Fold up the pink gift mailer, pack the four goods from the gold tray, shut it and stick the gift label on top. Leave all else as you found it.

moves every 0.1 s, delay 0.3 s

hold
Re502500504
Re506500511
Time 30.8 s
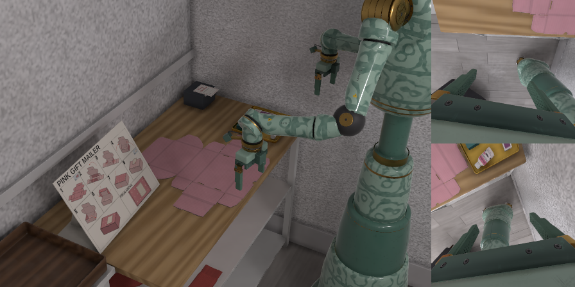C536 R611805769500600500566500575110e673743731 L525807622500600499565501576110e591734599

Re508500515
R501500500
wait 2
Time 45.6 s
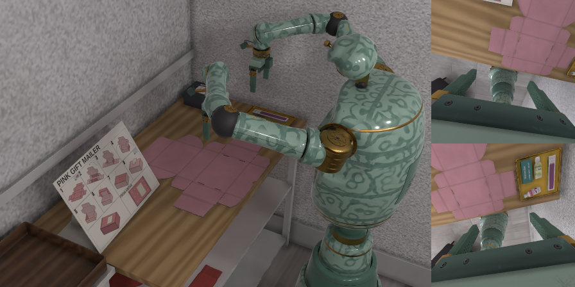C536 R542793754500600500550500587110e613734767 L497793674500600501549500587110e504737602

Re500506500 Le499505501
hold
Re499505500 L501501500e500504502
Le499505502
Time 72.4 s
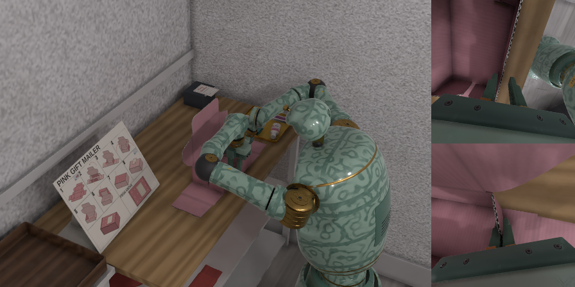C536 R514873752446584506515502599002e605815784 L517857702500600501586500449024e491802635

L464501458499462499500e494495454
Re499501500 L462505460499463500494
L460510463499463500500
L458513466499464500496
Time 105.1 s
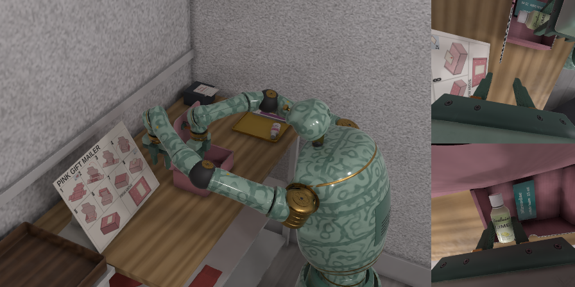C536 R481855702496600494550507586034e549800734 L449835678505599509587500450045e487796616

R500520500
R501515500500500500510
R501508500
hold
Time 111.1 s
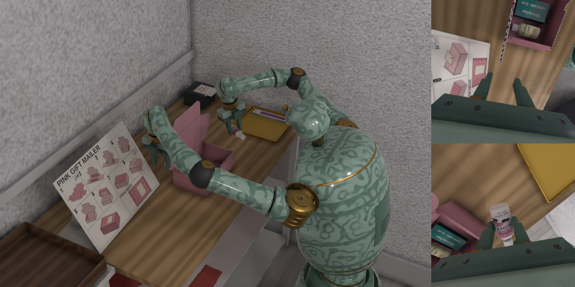C536 R517848752516599506580484557037e578794768 L449835679505599509587500450045e487796616

R470500474499485505500
R489500491
R499499500500499501500
hold
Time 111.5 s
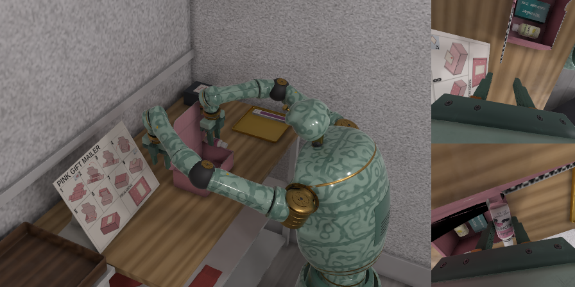C536 R496848735506600506554492584037e561799754 L448835678505599509587500450045e487796616

hold
R501519500
R502539500
R502546500
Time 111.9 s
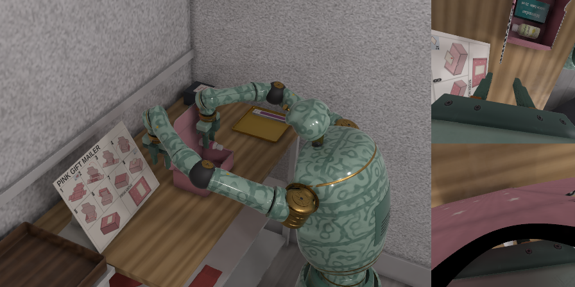C536 R493849732503600506550493587037e559800752 L449835679505599509587500450045e487796616

R501541499
R501532499
R501522499500500501510
R501510500500500501507
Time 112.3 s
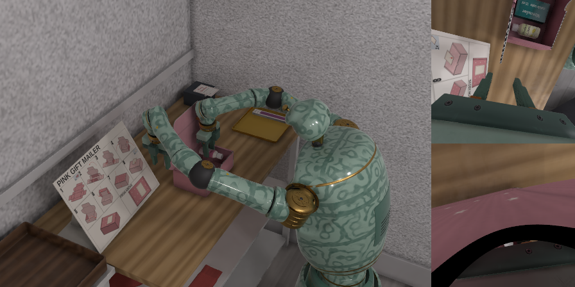C536 R493862732504600506550493586037e558808754 L448835679505599509587500450045e487796616

R501499500
R501477500
R501458500
R503450503
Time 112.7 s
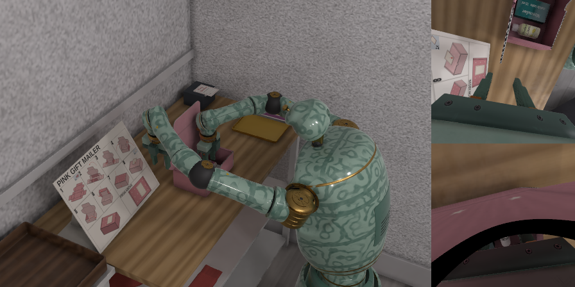C536 R493872732503600506550493586044e558814756 L448835678505599509587500450045e487796616

R508455509
R519470524499500500500
R530486539
R537496550499500500500
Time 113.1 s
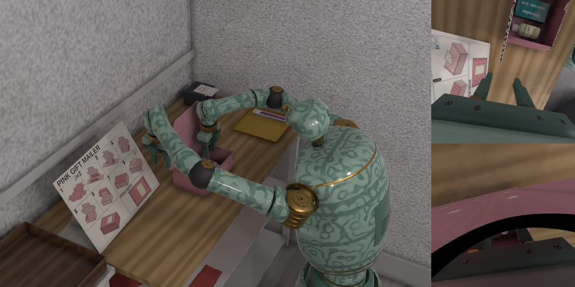C536 R493858733503600506550493586044e559806755 L449835678505599509587500450045e487796616

R540500552e543508538
R541501553499500500500
R541501554
R541501554499500499500
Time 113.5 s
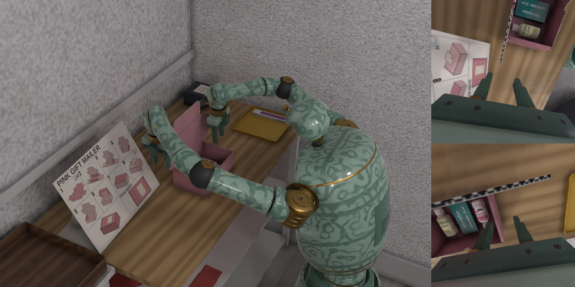C536 R505850747502600505550495587044e572801766 L449835679506599509587500450045e487796616

R541501553499500499500
R541502553499500500500
R541502553499500500500
R541501554499500500500
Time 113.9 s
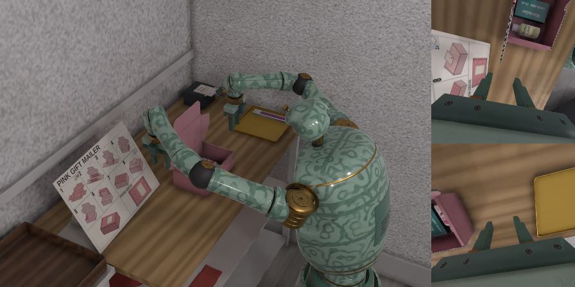C536 R522850769501600504550496587044e592805779 L449835679505599509587500450045e487796616

R541500553499500500500
R541501553
R541501553499501500500
R540501553
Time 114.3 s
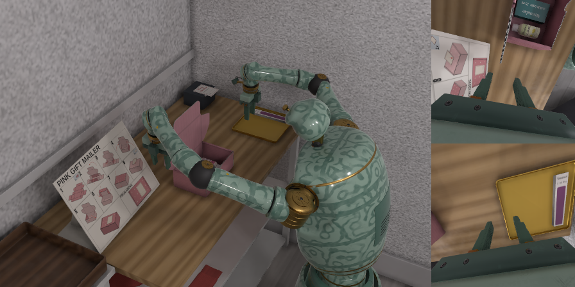C536 R539851792500600502550498587044e610809784 L449835679505599509587500450045e487796616

R538504550500500500500
R528517536
R516529520500500500500
R506523508
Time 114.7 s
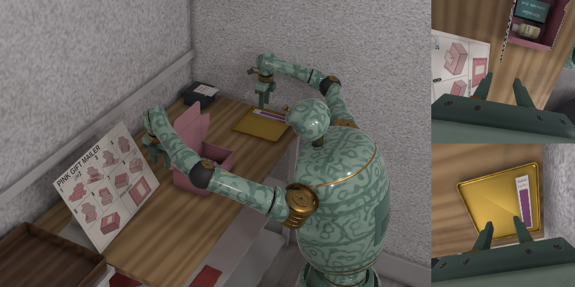C536 R557851814500600500550500586044e621813785 L449835679505599509587500450045e487796616

hold
hold
hold
R502517501
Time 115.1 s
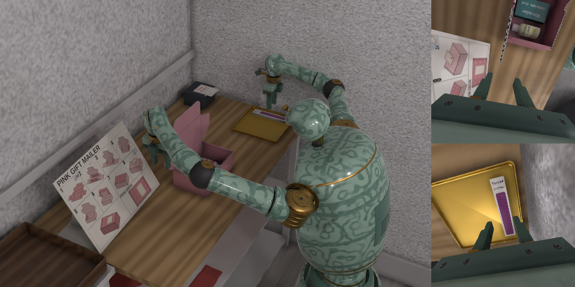C536 R565860824500600499550501587044e625817786 L448835679505599509587500450045e487796616

R504533503
R504535502
R501525500500500500492
R500513499
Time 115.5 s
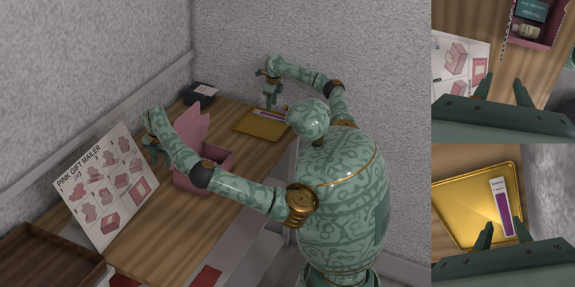C536 R565863825500600500550500587044e625818786 L449835678505599509587500450045e487796616

hold
hold
R501499499500500501492
hold
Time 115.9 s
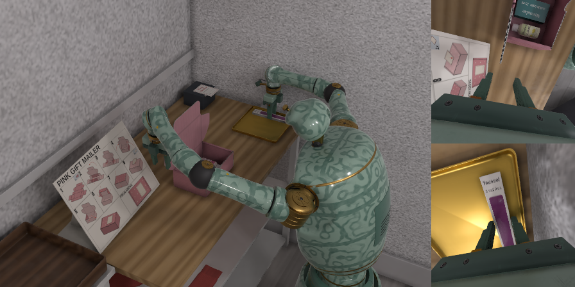C536 R566874825500600499550500587036e626822786 L449835678505599509587500450045e487796616

R501496500
R500476500
R500455499500500500494
R499445496501499500500
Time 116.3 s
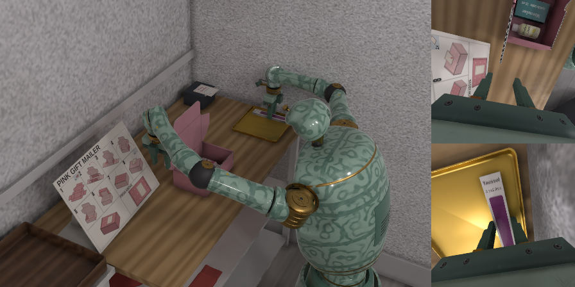C536 R566874825500600500550501587033e627822786 L449835678505599509587500450045e487796616

R495449492500497500500
R486462480500491499500
R476476466500486499500
R467488452500481500500
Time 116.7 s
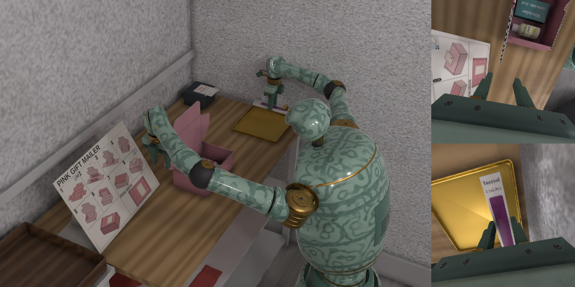C536 R566859825499600500550500587032e626817786 L449835678505599509587500450045e487796616

R462495444500477500500
R460499441500475500500
R460499440499475500500
R460499439499476500500
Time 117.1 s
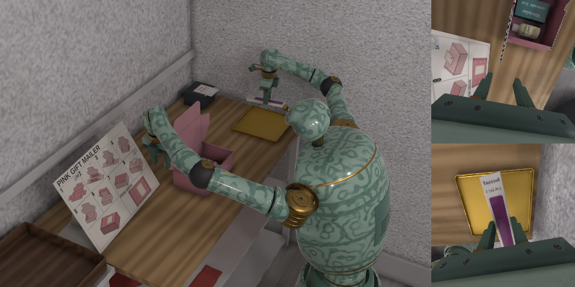C536 R556848812500600500533500595032e621813785 L449835678505599509587500450045e487796616

R459499439499476500500
R459499440500476500500
R460500441500476500500
R460500440500476501500
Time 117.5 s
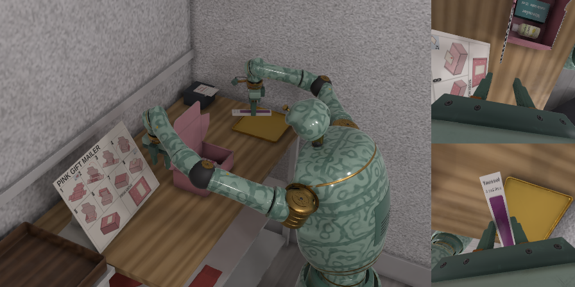C536 R539848787500600500497500600032e608811784 L449835679505599509587500450045e487796616

R459499440499476501500
R459499441499475501500
R460499441500475501500
R460499441500476501500
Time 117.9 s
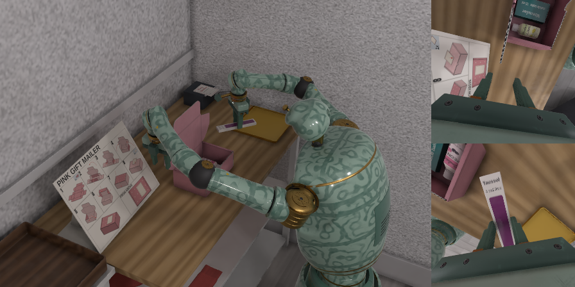C536 R521848762500600500463500593032e589810779 L449835679505599509587500450045e487796616

R460499441500476501500
R459502441500476501500
R462504445500478501500e460510446
R477503465500486501500
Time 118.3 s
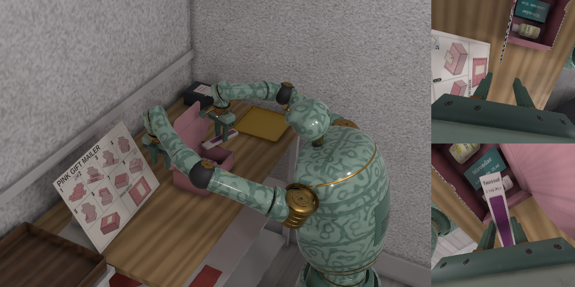C536 R503847738500600500432500574032e568810765 L448835679505599509587500450045e487796616

R492501487
hold
hold
hold
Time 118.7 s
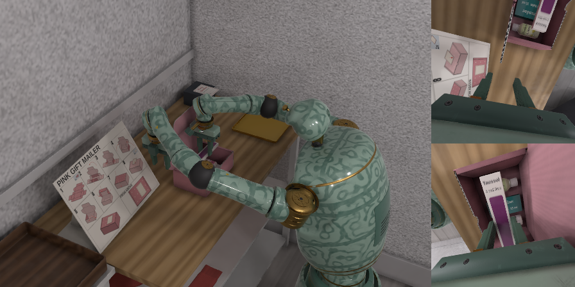C536 R488849717501600500414501550032e552812745 L448835678506599510587500450045e487796616

hold
R501514500
R501529500
R500532500
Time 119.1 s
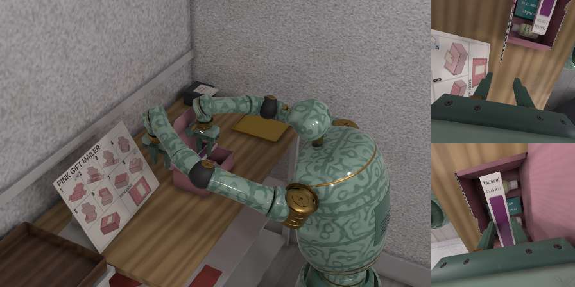C536 R488849717500600500413500550032e552812745 L448835678505599509587500450045e487796616

R500525500
R501519500
R501515499500500500510
R500508500500500500509
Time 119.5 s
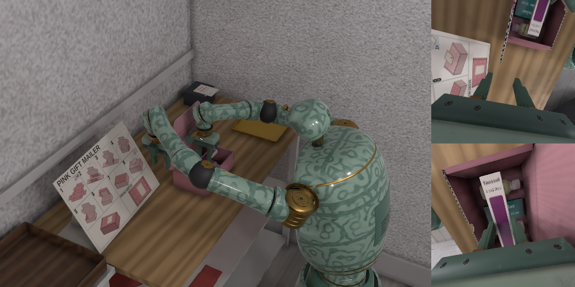C536 R488858717500600500414500550032e552819746 L448835679506599509587500450045e487796616

hold
hold
R501495500
R502477501
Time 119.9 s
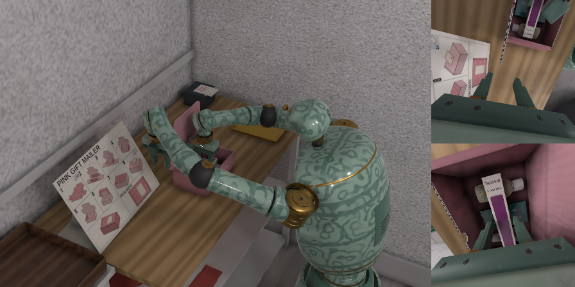C536 R488865717500600500413500550041e552823747 L448835678505599509587500450045e487796616

R503459504500500500504
R510458515
R517470528
R522481540
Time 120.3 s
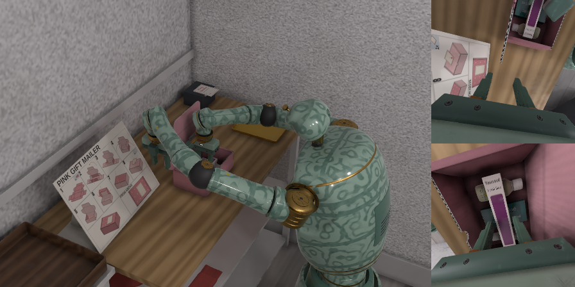C536 R488861717500600499413500550041e552821747 L448835679506599509587500450045e487796616

R525487546
R528490548e529499534
R528490549e532500532
R528491549e531499528
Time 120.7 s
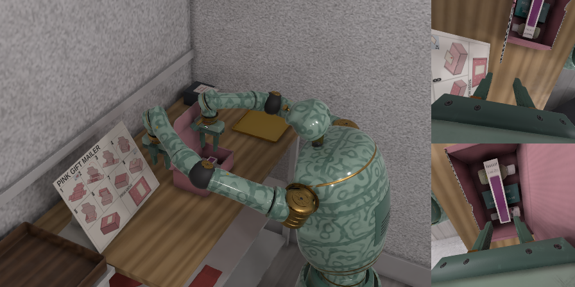C536 R494848728499600500413500550045e558812755 L448835679506599509587500450045e487796616

R524489548
R510487544498500500500
R493484540496500502500e503490501
R476482535495500503500
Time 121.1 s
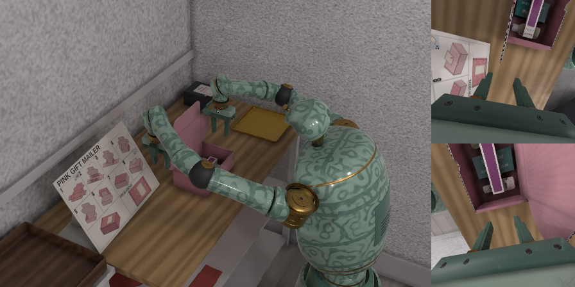C536 R506843748499600500413500550045e571811768 L448835678505599509587500450045e487796616

R467480530495500504500
R476487517496500502500
R491495506499500501500
hold
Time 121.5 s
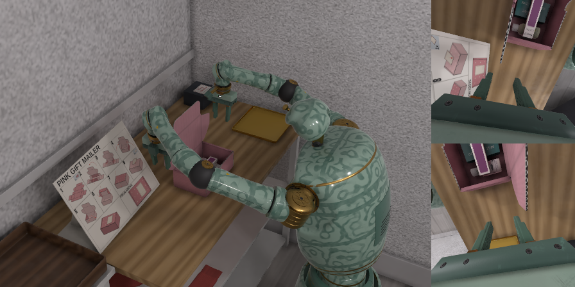C536 R504837765497600494413500550045e573808769 L448835679505599509587500450045e487796616

hold
R494501489 L504500511
R487502478 L507502523
R485503473 L509503528
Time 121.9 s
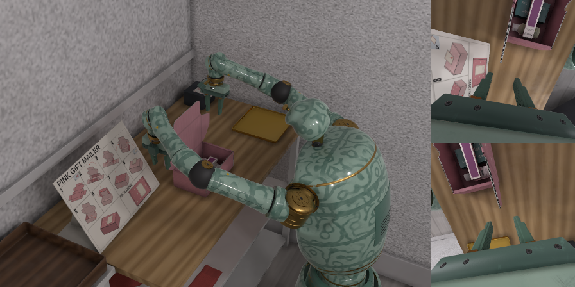C536 R498834770495599490413501550045e567805763 L449835679505599509587500450045e487796616

R486502475500500500477 L509502526500500500477
R491501483 L507500516
L503499506
R501499499
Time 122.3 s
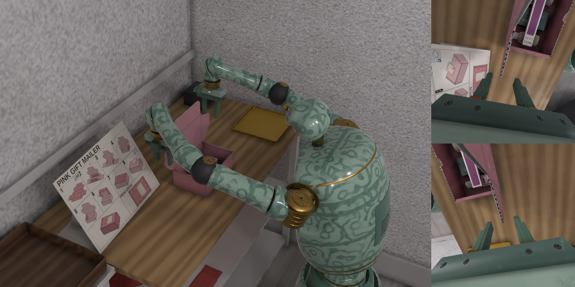C536 R493835763495599491413500550045e563806759 L451836686506599509587500450045e489797623

hold
hold
R501499500500500500478 L501499499500500500478
hold
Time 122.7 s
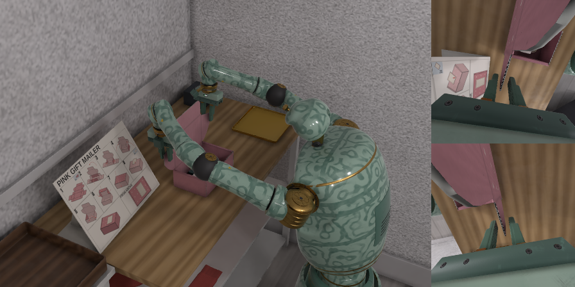C536 R491835759495599491413500550022e561806757 L452836691506599509587500450022e490797628

hold
hold
R501499499500502501500 L501499499500498500500
R505499496500513501500 L506499498500487500500
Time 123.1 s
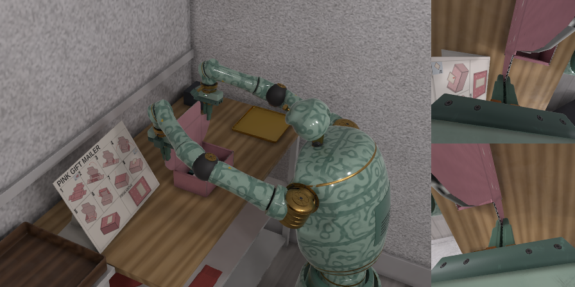C536 R491835759495599490413500550002e561806757 L452836690506599509587500450002e490797627

R509499492500525500500 L511499497500476500500
R511499489500530501500 L515499497500470500500
R510499488500531501500 L516500497500468500500
R509500487500532501500 L517500499501468500500
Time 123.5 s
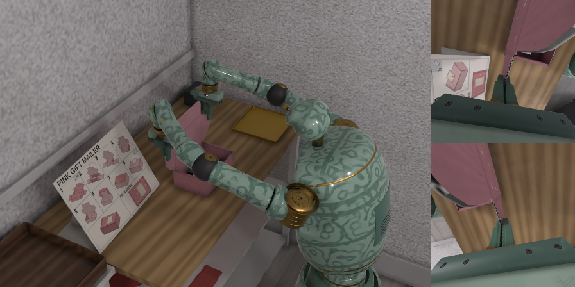C536 R492835758494599491417500556002e563806759 L453836690505599510590500457002e489796626

R508500485500532502500 L517500500501469500500
R507500485500531502500 L517500502501469500500
R506500484500531503500 L516500503502468501500e507483495
R505501484500531503500 L516501504502468501500e509481499
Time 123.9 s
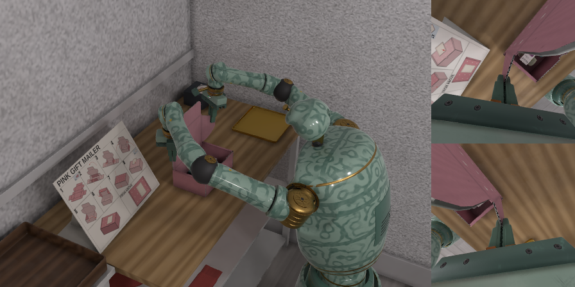C536 R496835754489599495451499587002e569804765 L459836689498599512600502501002e489792617

R504501484500531504500 L515501505503469501500e509483500
R502502484500531505500 L514501506504469501500e510483502
R501502485500531506500 L514502506505470502500
R501503485500529508500 L514503506506471503500
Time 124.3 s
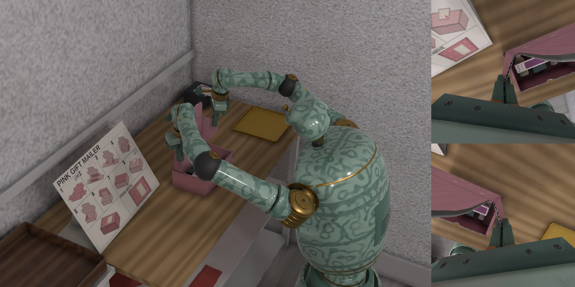C536 R498836748485599502495498600002e573800767 L466837690490599513588503547002e491785614

R502505486502527511500 L513505506508473506500e508488500
R505510489505520516500 L513510502511480511500e503494492
R509515491509512521500 L514514496513488517500e502494485
R512520493512505525500e515511515 L513519493514494522500e498500485
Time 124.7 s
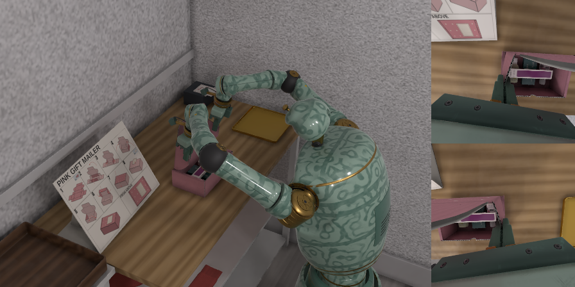C536 R498837741479597510539499592002e575795766 L471838693480597513560501580002e496778615

R513522494514502526500e510515513 L512522491514497524500e496505493
R511525496515501528500 L510525492514499526500e490515501
R509524497514501526500 L509524493514499525500e486524512
R506515498509501517500 L506514497510499515500e490518511
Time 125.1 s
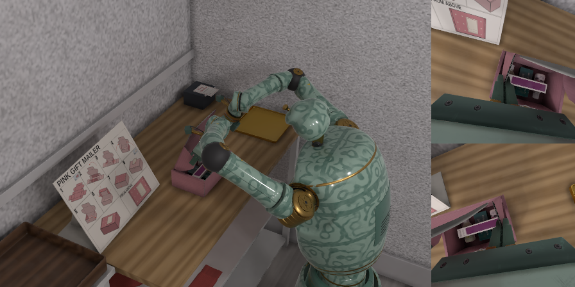C536 R501843736455585526556504583002e580795770 L477844693454585525543497590002e497775610

R503505500 L503504499e496508504
hold
hold
R501499500500500500500
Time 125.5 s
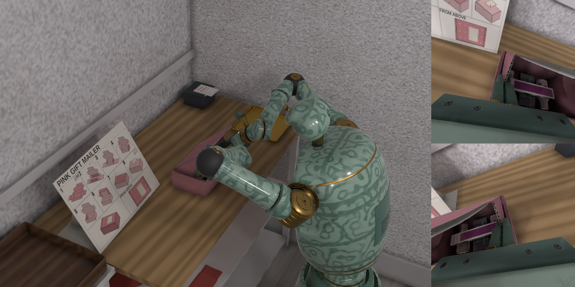C536 R505851734430560540554507584002e580802772 L481853691429559539545494589002e493782614

hold
hold
hold
R501499500500500500500
hold
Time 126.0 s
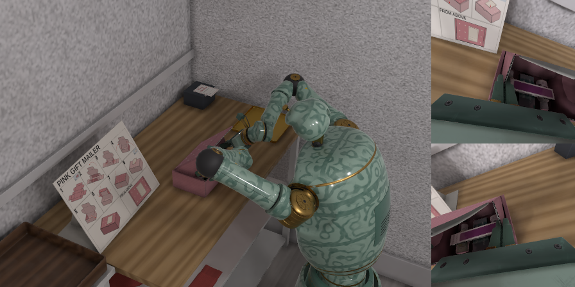C536 R505852734430560540554506584002e579802772 L481853691430559540545493589002e493783614

hold
hold
R500499500500500500528
hold
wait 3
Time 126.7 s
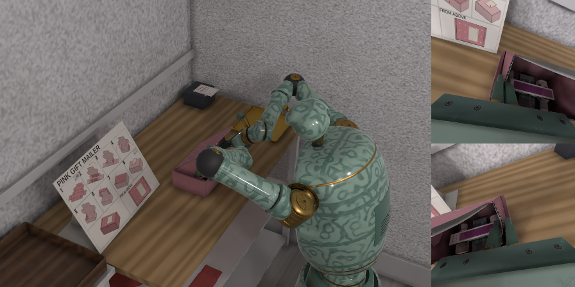C536 R505852734431560540553506584026e580802772 L481853691430559539544493589002e493783613

R512491496500501502500
R530478492500502502500
R535475503496497498500
R527483525491490493500
R520488540487486490500
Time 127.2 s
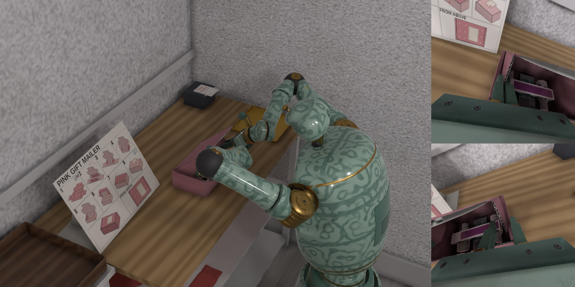C536 R509849733430559540554507584030e580801772 L481853691430559539544493589002e493783613

R517487542487485490512
R515478531488489489500
R512468518489494487514
R509458506490497484500
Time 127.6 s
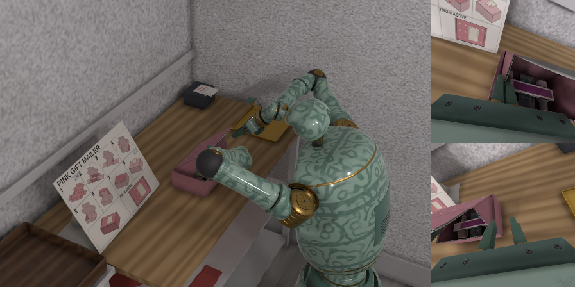C536 R520842743432570522543514589031e603803782 L481853691430559539544493589002e492783613

R507454497492500482504
R501457486494501483500
R492465476494501486500
R483474467494500489500
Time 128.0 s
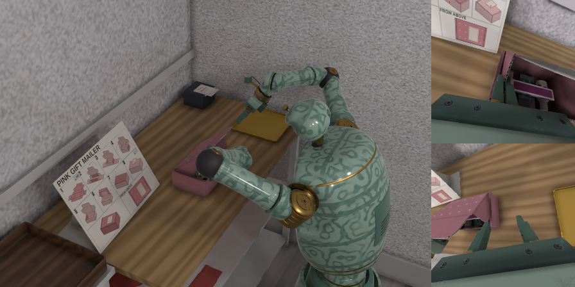C536 R525828750446584503538521590060e616801783 L481853691430559539544493589002e492783613

R478480460495500491500
R475484456496500492500
R474485456496500493500
R474491458498500492500
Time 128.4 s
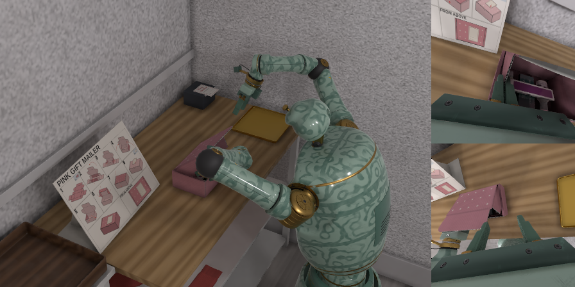C536 R520814739463593495543522588060e603787776 L481853691430559539544493589002e492783613

R473499461503501490500
R473507464508502488500
R475513467511502488500e454496446
R487517475510502491500e469503463
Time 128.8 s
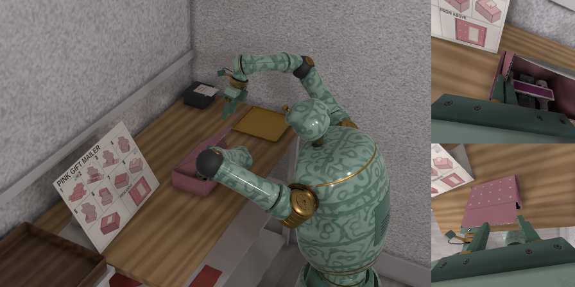C536 R508809721475596491546520587060e585777762 L481853691430559539544493589002e493783613

R503519484505501495500e488504488
R515519490500500498500e502502506
R518518491499500498500e505503511 L501499500500500500528
R513513493e502503507
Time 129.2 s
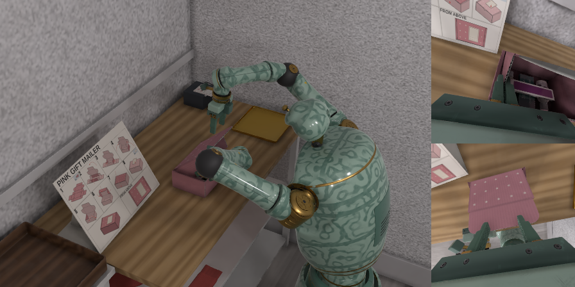C536 R500815709491600504550500587060e567775742 L481853691430559539544493589002e493783613

R506505497e503501504
R502501499499500500500
hold
L510490492
